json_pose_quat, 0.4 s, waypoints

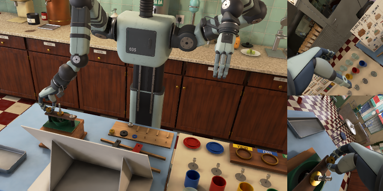R 463 -303 162, -2 0 -100, 14 -99 0, 18, tips 13 24 104, 20 55 105, 5 54 105, -8 35 48. L 438 344 445, 0 0 -100, -100 0 0, 81, tips 13 10 103, 18 -89 104, 3 -89 105, -11 -90 102. Base. Camera 1241 282 776, -84 -19 -51, -25 97 6
{"right": {"position": [0.463, -0.303, 0.162], "rotation": [0.000, 0.998, 0.068, -0.009], "gripper": 0.018, "thumb": [0.013, 0.024, 0.104], "index": [0.020, 0.055, 0.105], "middle": [0.005, 0.054, 0.105], "ring": [-0.008, 0.035, 0.048]}, "left": {"position": [0.438, 0.344, 0.445], "rotation": [0.001, 0.707, -0.707, 0.000], "gripper": 0.081, "thumb": [0.013, 0.010, 0.103], "index": [0.018, -0.089, 0.104], "middle": [0.003, -0.089, 0.105], "ring": [-0.011, -0.090, 0.102]}, "base": [0.000, 0.000, 0.000]}

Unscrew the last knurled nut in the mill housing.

{"right": {"position": [0.464, -0.302, 0.162], "rotation": [-0.005, 0.884, 0.467, -0.003], "gripper": 0.003, "thumb": [0.013, 0.039, 0.100], "index": [0.019, 0.047, 0.103], "middle": [0.005, 0.047, 0.102], "ring": [-0.008, 0.036, 0.047]}, "left": {"position": [0.438, 0.343, 0.445], "rotation": [0.000, 0.707, -0.707, -0.001]}}
